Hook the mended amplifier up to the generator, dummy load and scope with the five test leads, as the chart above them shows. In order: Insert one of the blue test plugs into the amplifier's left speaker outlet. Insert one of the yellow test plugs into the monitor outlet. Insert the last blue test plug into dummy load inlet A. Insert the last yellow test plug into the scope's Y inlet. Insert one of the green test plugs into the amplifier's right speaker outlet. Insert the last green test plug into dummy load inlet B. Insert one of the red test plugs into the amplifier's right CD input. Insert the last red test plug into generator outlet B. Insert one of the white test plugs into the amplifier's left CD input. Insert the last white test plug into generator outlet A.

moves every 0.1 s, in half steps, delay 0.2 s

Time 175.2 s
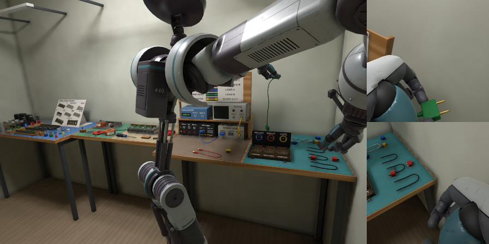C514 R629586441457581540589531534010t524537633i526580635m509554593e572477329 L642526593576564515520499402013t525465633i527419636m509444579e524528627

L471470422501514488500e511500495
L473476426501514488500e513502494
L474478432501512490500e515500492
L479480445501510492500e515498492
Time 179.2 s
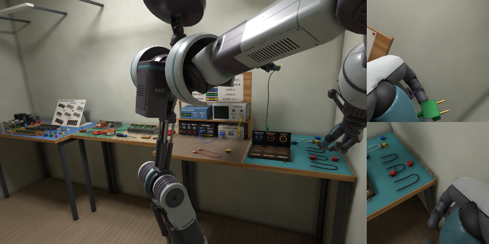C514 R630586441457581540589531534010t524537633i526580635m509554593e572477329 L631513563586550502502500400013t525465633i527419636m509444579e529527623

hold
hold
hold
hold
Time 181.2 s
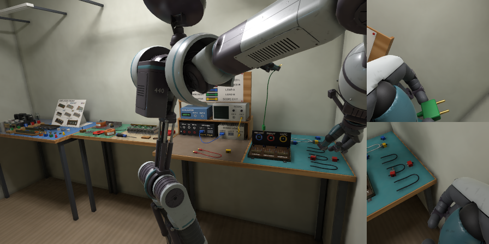C514 R630586441457581540589531534010t524537633i526580635m509554593e572477329 L631513563586550502502500400013t525465633i527419636m509444579e529527623

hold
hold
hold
B499500504
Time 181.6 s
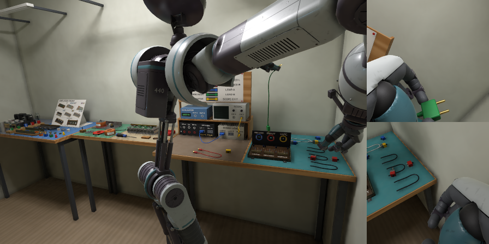C514 R630586441457581540589531534010t524537633i526580635m509554593e572477329 L631513563586550502502500400013t525465633i527419636m509444579e529527623

B497500513
B493500527
B489501540
B486501552
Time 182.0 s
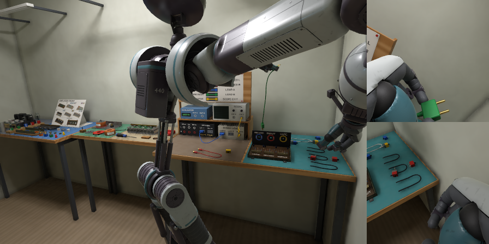C514 R630586444456581539588531536010t524537633i526580635m509554593e574477330 L628514566586551504505500400013t525465633i527419636m509444579e527527624

B484500561
B483500569
B482500574
B481500576
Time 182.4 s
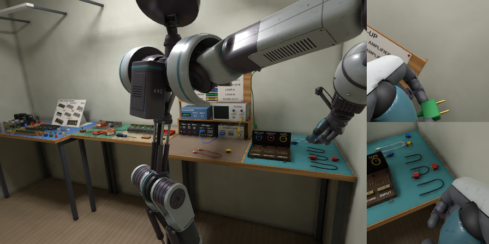C514 R628586464450581531581531550010t524537633i526580635m509554593e589477342 L606513584585550518521499402013t525465633i527419636m509444579e500527625

B480500575
B481500573
B483500567
B485500560
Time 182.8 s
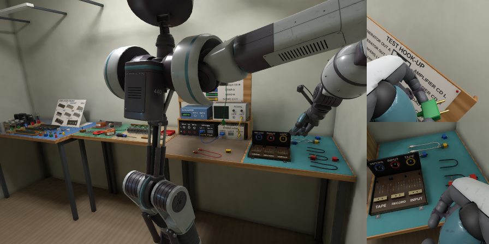C514 R620586491444581519568531567010t524537633i526580635m509554593e610477363 L573514603579550536542499409013t525465633i527419636m509444579e460527619

B487500550
B490500538
B494500525
B498500512
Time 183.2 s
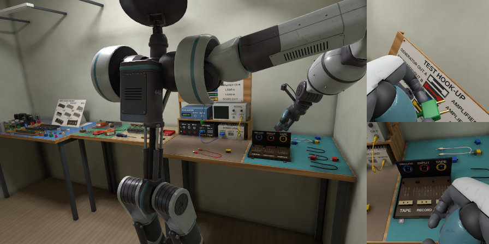C514 R610586510442581509556531577010t524537633i526580635m509554593e623477383 L544513612571550549557499418013t525465633i527419636m509444579e428527608

hold
hold
hold
hold
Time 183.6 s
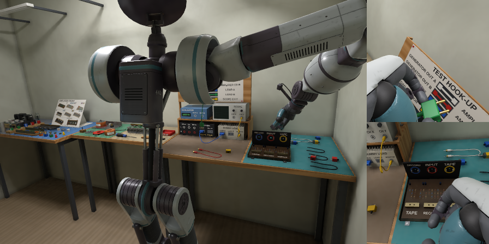C514 R608586513441581508553531579010t524537633i526580635m509554593e626477389 L539513614570550551559499419013t525465633i527419636m509444579e421527604

hold
hold
hold
hold
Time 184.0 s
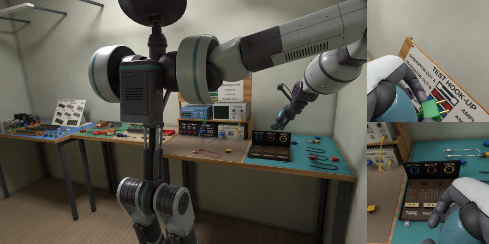C514 R609586513441581508553531579010t524537633i526580635m509554593e626477389 L539513614570550551559500420013t525465633i527419636m509444579e421527605

hold
Lt504472487i505529482m500500499
hold
hold
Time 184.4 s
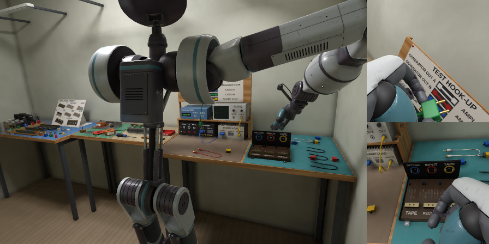C514 R609586513441581508553531579010t524537633i526580635m509554593e626477389 L539514614570550551559500420013t525465633i527419636m509444579e421527605

hold
hold
hold
hold
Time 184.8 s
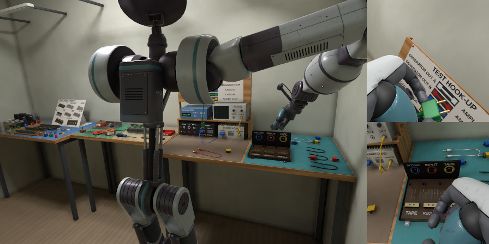C514 R609586513441581508553531579010t524537633i526580635m509554593e626477389 L539513614570550551559500420013t525465633i527419636m509444578e421527605

hold
hold
hold
hold
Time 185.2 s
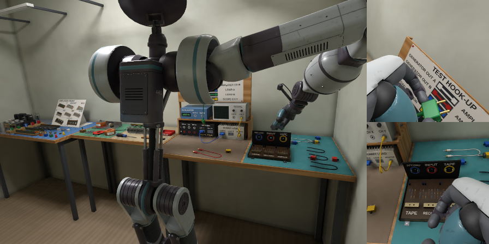C514 R609586513441581508553531579010t524537633i526580635m509554593e626477389 L539513614570550551559500420013t525465633i528419636m509444578e421527605

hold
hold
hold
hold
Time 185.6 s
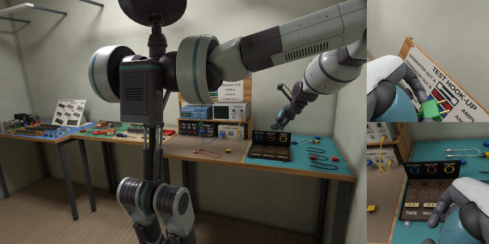C514 R609586513441581508553531579010t524537633i526580635m509554593e626477389 L539513614570550551559500420013t525465633i528419636m509444578e421527605

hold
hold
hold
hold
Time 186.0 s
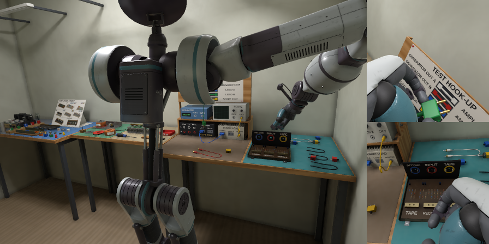C514 R609586513441581508553531579010t524537633i526580635m509554593e626477389 L539513614570550551559500420013t525465633i528419636m509444578e421527605

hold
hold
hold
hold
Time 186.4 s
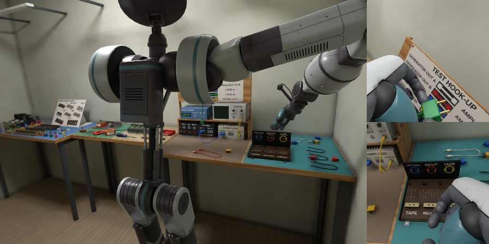C514 R609586513441581508553531579010t524537633i526580635m509554593e626477389 L539513614570550551559500420013t525465633i528419636m509444578e421527605

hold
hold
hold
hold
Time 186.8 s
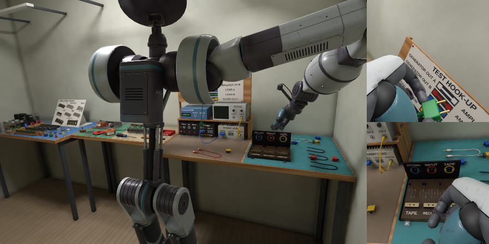C514 R609586513441581508553531579010t524537633i526580635m509554593e626477389 L539513614570550551559500420013t525465633i528419636m509444578e421527605

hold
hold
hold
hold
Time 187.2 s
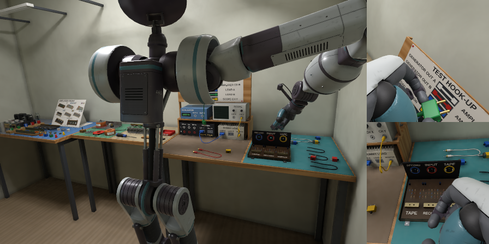C514 R609586513441581508553531579010t524537633i526580635m509554593e626477389 L539513614570550551559500420013t525465633i528419636m509444578e421527605

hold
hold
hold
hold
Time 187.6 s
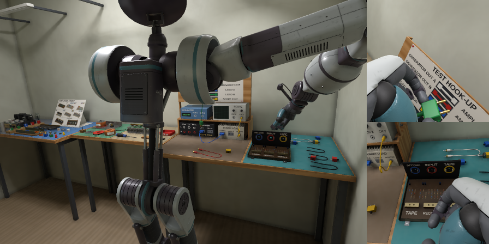C514 R609586513441581508553531579010t524537633i526580635m509554593e626477389 L539513614570550551559500420013t525465633i528419636m509444578e421527605

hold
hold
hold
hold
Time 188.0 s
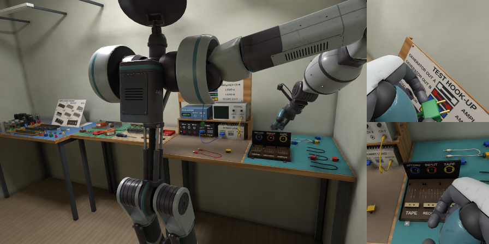C514 R609586513441581508553531579010t524537633i526580635m509554593e626477389 L539513614570550551559500420013t525465633i528419636m509444578e421527605

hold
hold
Lt505472487i505529481
hold
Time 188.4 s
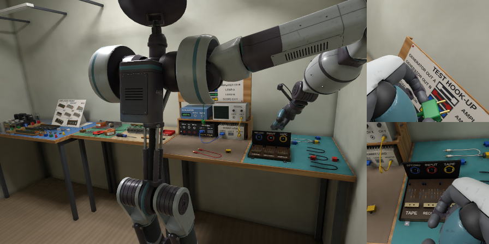C514 R609586513441581508553531579010t524537633i526580635m509554593e626477389 L539513614570550551559500420013t525465633i528419636m509444578e421527605

hold
hold
hold
hold
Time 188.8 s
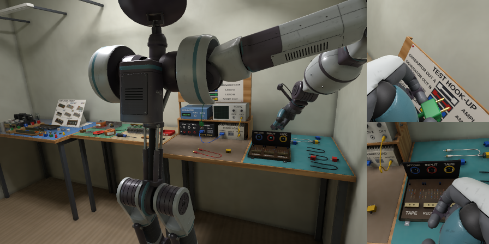C514 R609586513441581508553531579010t524537633i526580635m509554593e626477389 L539513614570550551559500420013t528466634i526420635m509444578e421527605

hold
hold
hold
hold
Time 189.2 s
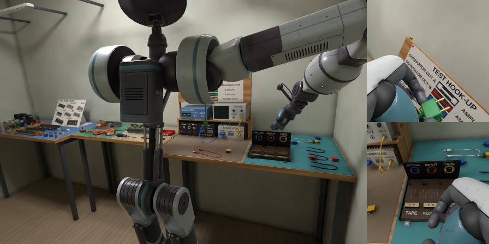C514 R609586513441581508553531579010t524537633i526580635m509554593e626477389 L539513614570550551559500420013t528466634i526420635m509444578e421527605

hold
hold
Lt501471486i506528482
hold
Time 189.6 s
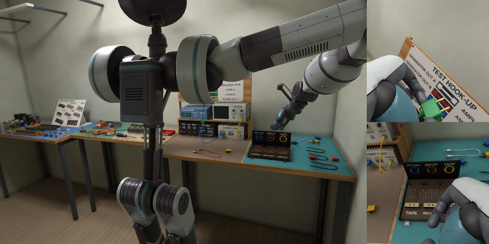C514 R609586513441581508553531579010t524537633i526580635m509554593e626477389 L539513614570550551559500420013t528466634i526420635m509444578e421527605

hold
hold
hold
hold
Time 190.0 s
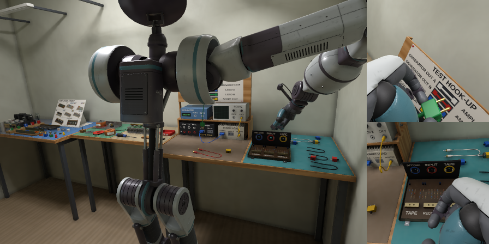C514 R609586513441581508553531579010t524537633i526580635m509554593e626477389 L539513614570550551559500420013t527466634i526420635m509444578e421527605

hold
hold
hold
hold
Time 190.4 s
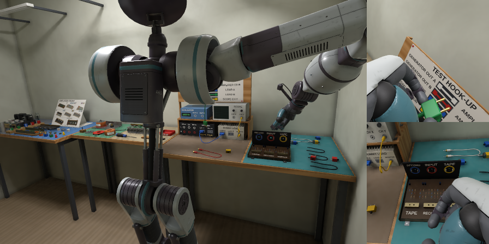C514 R609586513441581508553531579010t524537633i526580635m509554593e626477389 L539513614570550551559500420013t527466634i527420635m509444578e421527605

hold
hold
hold
Lt500472486
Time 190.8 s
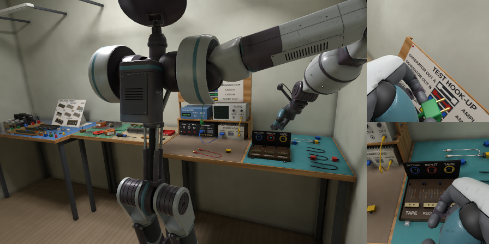C514 R609586513441581508553531579010t524537633i526580635m509554593e626477389 L539513614570550551559500420013t527466634i527420635m509444578e421527605

hold
hold
hold
hold
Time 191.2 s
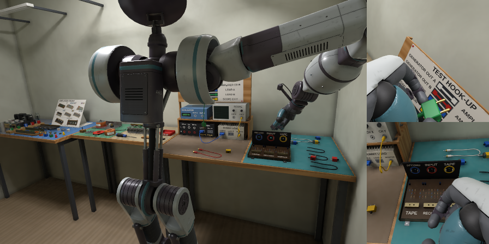C514 R609586513441581508553531579010t524537633i526580635m509554593e626477389 L539513614570550551559500420013t526466634i527420636m509444578e421527605

hold
hold
hold
hold
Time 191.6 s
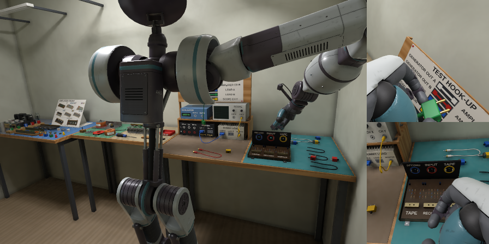C514 R609586513441581508553531579010t524537633i526580635m509554593e626477389 L539513614570550551559500420013t526466634i527420636m509444578e421527605

hold
hold
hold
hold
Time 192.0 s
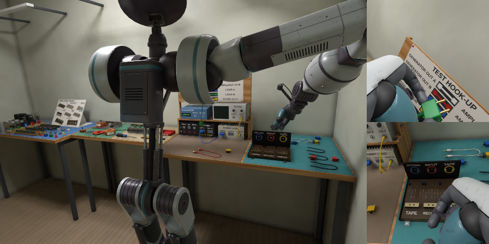C514 R609586513441581508553531579010t524537633i526580635m509554593e626477389 L539513614570550551559500420013t526466634i527420636m509444578e421527605

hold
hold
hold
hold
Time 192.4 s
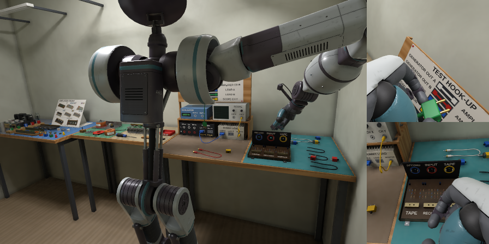C514 R609586513441581508553531579010t524537633i526580635m509554593e626477389 L539513614570550551559500420013t526466634i527420636m509444578e421527605

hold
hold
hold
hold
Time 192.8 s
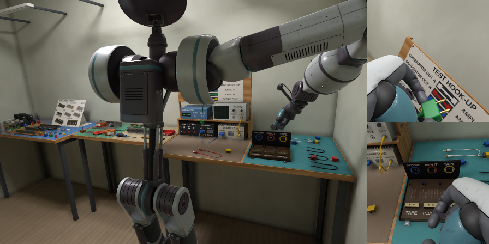C514 R609586513441581508553531579010t524537633i526580635m509554593e626477389 L539513614570550551559500420013t526466634i527420636m509444578e421527605

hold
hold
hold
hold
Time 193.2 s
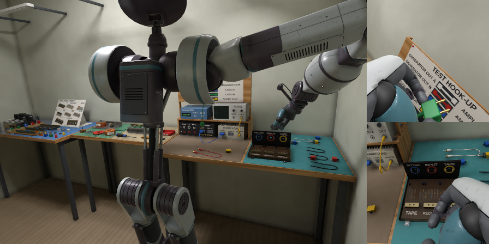C514 R609586513441581508553531579010t524537633i526580635m509554593e626477389 L539513614570550551559500420013t526466634i527420636m509444578e421527605

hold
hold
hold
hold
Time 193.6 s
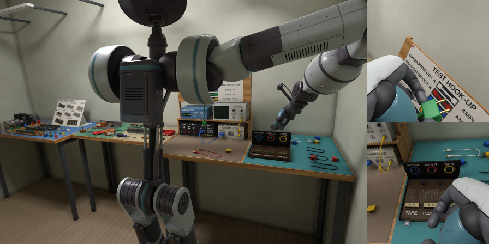C514 R609586513441581508553531579010t524537633i526580635m509554593e626477389 L539513614570550551559500420013t526466634i527420636m509444578e421527605

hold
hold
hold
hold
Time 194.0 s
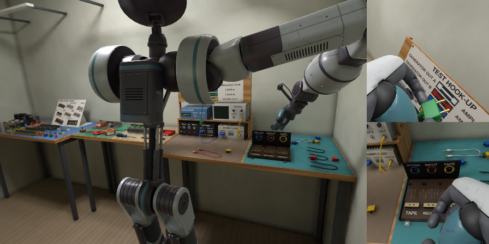C514 R609586513441581508553531579010t524537633i526580635m509554593e626477389 L539513614570550551559500420013t526466634i527420636m509444578e421527605

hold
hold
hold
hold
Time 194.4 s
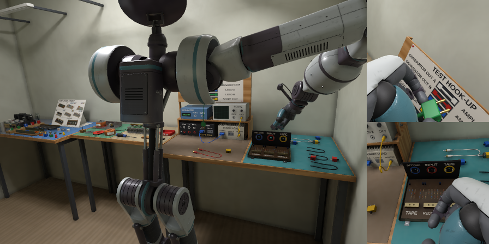C514 R609586513441581508553531579010t524537633i526580635m509554593e626477389 L539513614570550551559500420013t526466634i527420636m509444578e421527605

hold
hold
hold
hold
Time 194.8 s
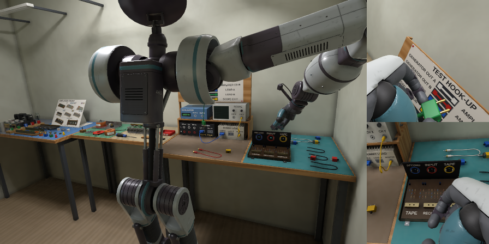C514 R609586513441581508553531579010t524537633i526580635m509554593e626477389 L539513614570550551559500420013t526466634i527420636m509444578e421527605

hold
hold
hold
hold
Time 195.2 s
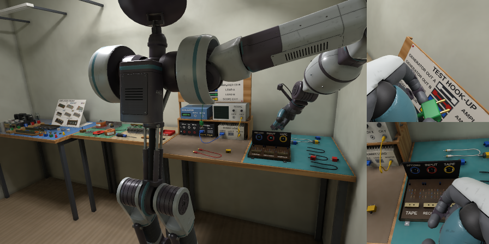C514 R609586513441581508553531579010t524537633i526580635m509554593e626477389 L539513614570550551559500420013t526466634i527420636m509444578e421527605

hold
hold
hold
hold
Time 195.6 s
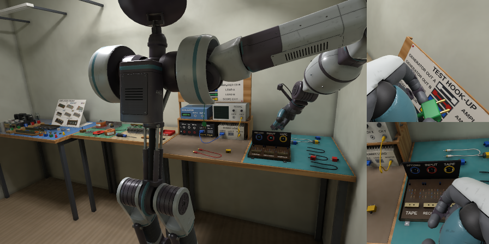C514 R609586513441581508553531579010t524537633i526580635m509554593e626477389 L539513614570550551559500420013t526466634i527420636m509444578e421527605

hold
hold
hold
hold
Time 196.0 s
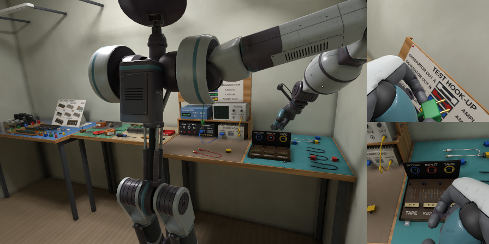C514 R609586513441581508553531579010t524537633i526580635m509554593e626477389 L539513614570550551559500420013t526466634i527420636m509444578e421527605

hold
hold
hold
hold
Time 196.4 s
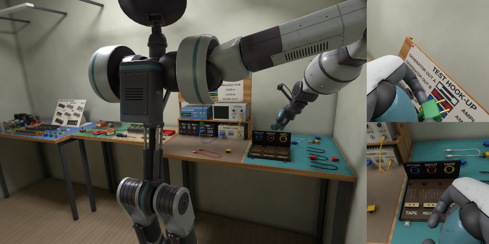C514 R609586513441581508553531579010t524537633i526580635m509554593e626477389 L539513614570550551559500420013t526466634i527420636m509444578e421527605

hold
Lt500472486
hold
hold
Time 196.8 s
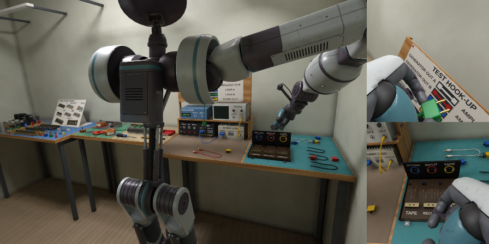C514 R609586513441581508553531579010t524537633i526580635m509554593e626477389 L539513614570550551559500420013t526466634i527420636m509444578e421527605

hold
hold
hold
hold
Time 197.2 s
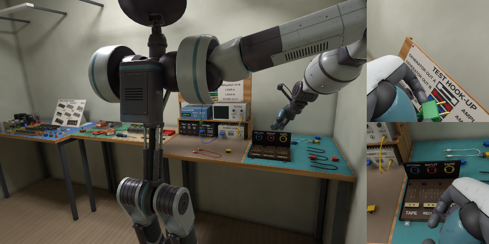C514 R609586513441581508553531579010t524537633i526580635m509554593e626477389 L539513614570550551559500420013t523466633i527419636m509444578e421527605

hold
hold
hold
hold
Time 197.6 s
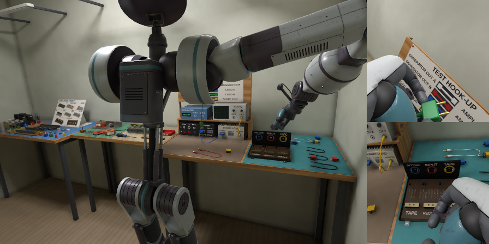C514 R609586513441581508553531579010t524537633i526580635m509554593e626477389 L539513614570550551559500420013t523466633i527419636m509444578e421527605

hold
hold
hold
hold
